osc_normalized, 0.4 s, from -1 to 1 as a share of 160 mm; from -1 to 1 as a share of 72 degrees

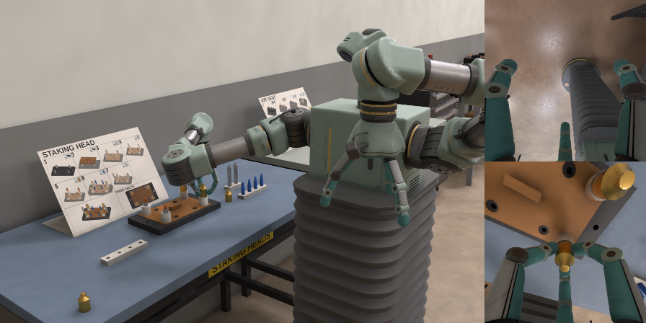R 76 -590 78, 0 0 -100, -100 4 0, 25, tips 0 -20 146, 17 10 144, -19 10 145. L 486 229 366, 0 0 -100, 51 -86 0, 142, tips 0 82 147, 71 -41 147, -71 -41 147. Base. Camera 1261 570 698, -74 -61 -30, -63 78 -2

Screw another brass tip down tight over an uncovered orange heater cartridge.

[-0.002, 0.000, 0.001, 0.001, 0.000, 0.597, 0.39, 0.000, -0.064, 0.003, 0.048, 0.026, 0.011, -0.044, 0.025, 0.005, 0.000, 0.000, 0.000, 0.000, 0.000, 0.000, -1.00, 0.000, 0.000, 0.000, 0.000, 0.000, 0.000, 0.000, 0.000, 0.000, 0.000, 0.000, 0.000]
